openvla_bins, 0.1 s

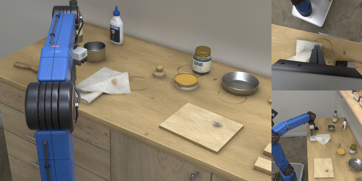R -238 -10 1667, -1 86 51, -86 -27 43, 2. Camera 895, 2 -85 -52

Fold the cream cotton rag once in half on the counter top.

126 129 130 128 130 129 44
